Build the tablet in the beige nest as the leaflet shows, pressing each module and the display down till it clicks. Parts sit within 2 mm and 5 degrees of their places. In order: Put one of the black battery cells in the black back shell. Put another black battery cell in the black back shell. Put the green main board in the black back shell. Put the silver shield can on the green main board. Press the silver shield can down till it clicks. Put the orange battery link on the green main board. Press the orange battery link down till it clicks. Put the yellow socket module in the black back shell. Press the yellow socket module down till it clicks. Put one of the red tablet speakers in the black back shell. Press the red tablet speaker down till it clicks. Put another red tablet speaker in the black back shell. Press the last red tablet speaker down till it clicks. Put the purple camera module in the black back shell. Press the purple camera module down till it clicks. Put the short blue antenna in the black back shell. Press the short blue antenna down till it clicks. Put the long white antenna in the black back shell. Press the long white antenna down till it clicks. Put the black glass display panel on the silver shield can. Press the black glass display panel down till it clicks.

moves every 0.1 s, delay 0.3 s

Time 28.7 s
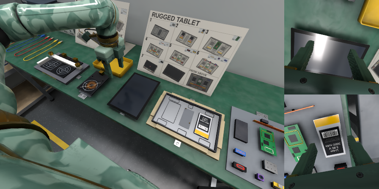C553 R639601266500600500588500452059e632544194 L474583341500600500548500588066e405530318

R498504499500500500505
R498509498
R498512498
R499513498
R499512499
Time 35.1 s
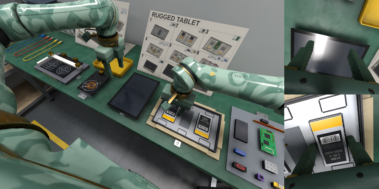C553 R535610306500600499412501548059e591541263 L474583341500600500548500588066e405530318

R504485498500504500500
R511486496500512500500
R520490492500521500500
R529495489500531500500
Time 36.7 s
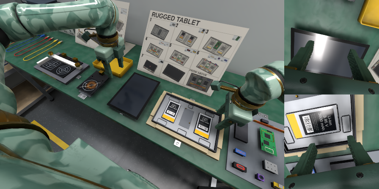C553 R578602291499600501550500586059e622544233 L474582341500600500548500588066e405530318

R539499486500542499500
R539500486500542500500
R539500486500541500500
R537500486499538500500
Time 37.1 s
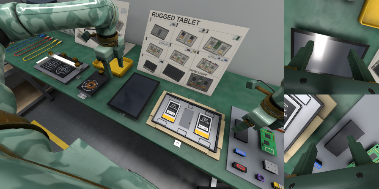C553 R596602285499600501592500539059e627546219 L474582341500600500548500588066e405530318

R533499488499534500500
R524499491500525500500
R514500494500515500500
R506500497500507499500
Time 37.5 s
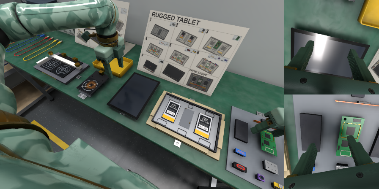C553 R613602279500600500597501478059e630547208 L474582341500600500548500588066e405530318

R501499499500502499500
R500499500
hold
hold
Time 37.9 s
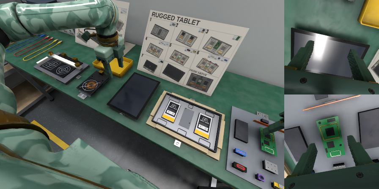C553 R620602276500600500588500452059e630547204 L474582341500600500548500588066e405530318

R499504499
R498509497
R498512497
R498513497
R498512498
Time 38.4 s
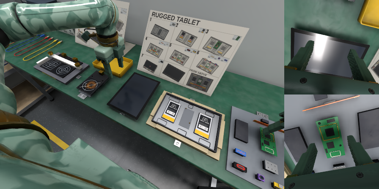C553 R620603276500600500588500452059e630548204 L474582341500600500548500588066e405530318

R499509499
R500506499
R500503500
R500501500
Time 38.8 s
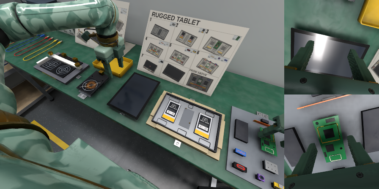C553 R619609275500600500588500452059e630550203 L474582341500600500548500588066e405530318

hold
hold
R500499499500500500460
R500499499500500500460
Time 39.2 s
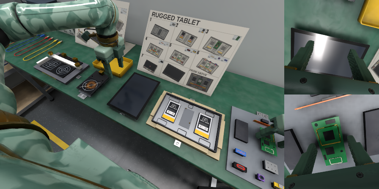C553 R619610275500600500588500452059e630551204 L474582341500600500548500588066e405530318

R500500500500500500460
R499500500500500500490
R499499500500500500490
R500495500500500500490
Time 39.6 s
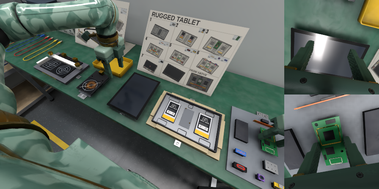C553 R619610275500600500588500452045e630551203 L474582341500600500548500588066e405530318

R500491500
R498487500
R494486501
R484488504
R472491509
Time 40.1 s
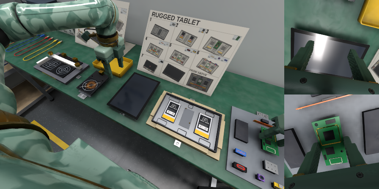C553 R619608275500600500588500452045e630550204 L474582341500600500548500588066e405530318

R459496513
R450499516
R446499518
R445499518
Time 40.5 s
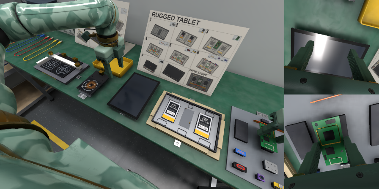C553 R612603277500600500588500452045e630549207 L474582341500600500548500588066e405530318

R445500517
R444500518
R444500518
R446501517
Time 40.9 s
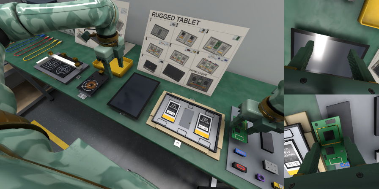C553 R587603286501600500588499452045e623553226 L474582341500600500548500588066e405530318

R449501516e472502535
R454501514501500501500e473500530
R466500511e480498521
R480500507e488495513
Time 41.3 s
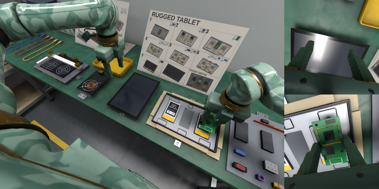C553 R562604294501600500588499452045e611555244 L474582341500600500548500588066e405530318

R491500502e495496506
hold
hold
hold
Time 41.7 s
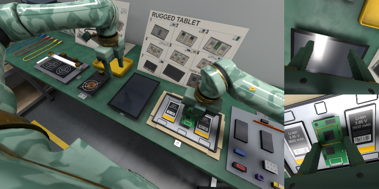C553 R550604298500600500588500452045e605554251 L474583341500600500548500588066e405530318

hold
R500504500
R500509500
R500510500
R500509500501500500500
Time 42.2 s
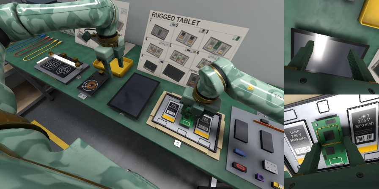C553 R550604298500600501588500452045e605554251 L474582341500600500548500588066e405530318

R500507500
R500505500
R500503500
hold
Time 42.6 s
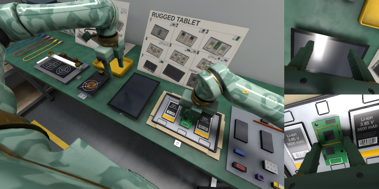C553 R550609298500600501588500452045e604556250 L474582341500600500548500588066e405530318

hold
hold
R500500499500500500510
R500500499500500500508
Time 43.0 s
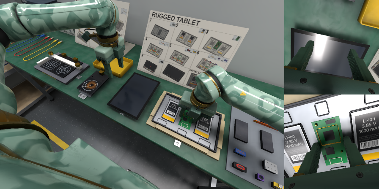C553 R550610298500600501588501452045e604557250 L474582341500600500548500588066e405530318

hold
hold
R500497500
R500492500
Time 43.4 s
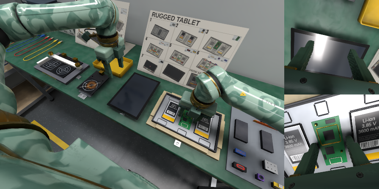C553 R550610298500600501588501452053e604557250 L474582341500600500548500588066e405530318

R500487499
R501484497
R508484493
R518486486
R529491477
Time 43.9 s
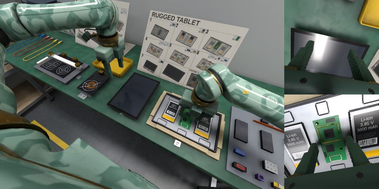C553 R550606298500600501588501452053e605554250 L474582341500600500548500588066e405530318

R538496469
R543499466
R545500465
R545500464
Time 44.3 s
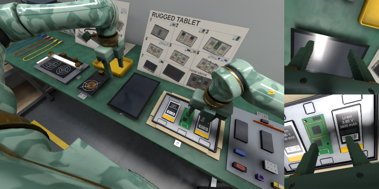C553 R560601290500600502588501452053e616551239 L474583341500600500548500588066e405530318

R545500463
R545500463
R546500463499500499500
R544500465
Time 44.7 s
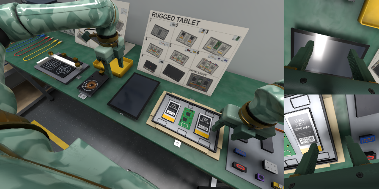C553 R577601277500600502588501452053e625549222 L474582341500600500548500588066e405530318

R541500468
R533500474499500500500
R523500482
R512500490
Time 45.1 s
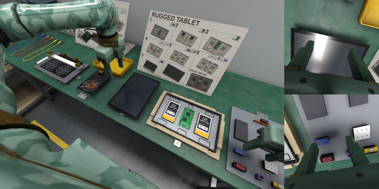C553 R598601260500600501588501452053e632544192 L474582341500600500548500588066e405530318

hold
hold
hold
R501504501499500500493
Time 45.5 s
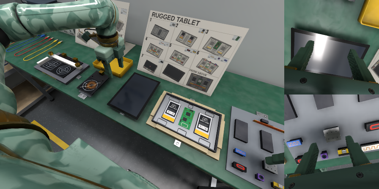C553 R607602253500600501588501452053e631542184 L474582341500600500548500588066e405530318

R501509502
R501512502
R501513502
R501512501
